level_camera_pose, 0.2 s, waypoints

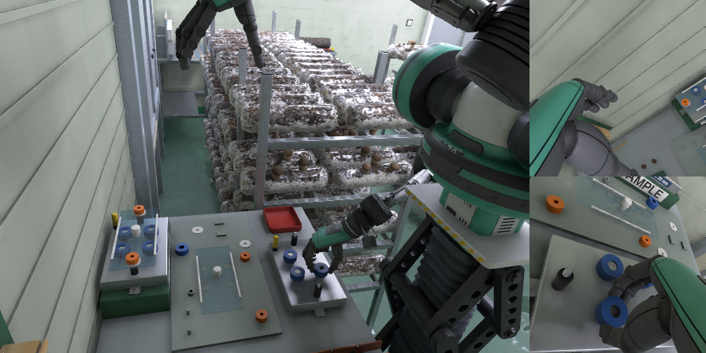R 192 662 711, 0 100 -2, -98 0 18, 30, tips 16 23 124, 24 69 125, 6 68 125, -10 43 56, -22 41 51. L -58 115 577, 0 100 0, 98 0 22, 96, tips 15 12 123, 21 -106 124, 4 -106 125, -13 -107 122, -28 -104 102. Base. Camera 720, 3 48 87, 100 -6 0
R548666428500600498402500518030t500500500i500500500m500500500r500500500l500500500 L485529394500600500598500522096t500500500i500500500m500500500r500500500l500500500 B500500500

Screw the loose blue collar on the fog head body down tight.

R548665428499600498405499469017
